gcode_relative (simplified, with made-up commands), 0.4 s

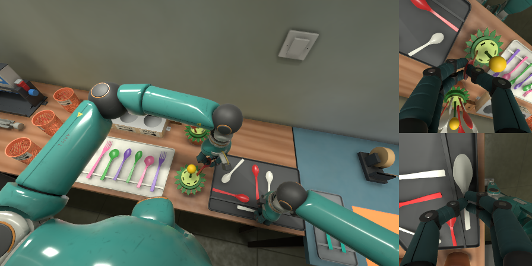R 279 -312 893, 0 1 -100, -100 1 0, 0, tips 0 -5 143, 12 7 145, -12 7 145. L 361 -90 1028, -4 8 -100, -51 86 8, 0, tips 0 6 144, 12 -4 146, -12 -3 146. Base. Camera 105 -93 1588, 54 10 -84, 25 -97 5

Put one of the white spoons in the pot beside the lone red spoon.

T1 G91 G1 X35.8 Y-23.1 Z3.6 A1.5 B1.2 C-11.2 S0.2
T2 G91 G1 X-0.2 Y0.2 Z2.6
T2 M100 (thumb) 0.0 22.5 11.4
T2 M100 (index) 0.0 -22.8 10.1
T2 M100 (middle) 0.0 -22.1 10.3
